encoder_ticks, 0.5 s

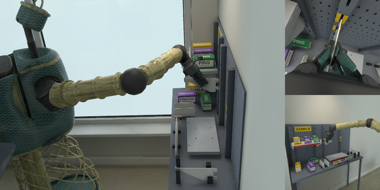R joints 119 51 62 98 72 73 79, 884 -382 1048, 50 -29 -82, -50 -87 0, 3. Torso joints 589. Base. Camera -30 -1779 1898, 32 82 -48, 91 -40 -9
3397,2627,2749,3162,2869,2881,2945,3,589,0,0,2048

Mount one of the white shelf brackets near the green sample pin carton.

3396,2632,2750,3156,2868,2868,2932,0,589,0,0,2048
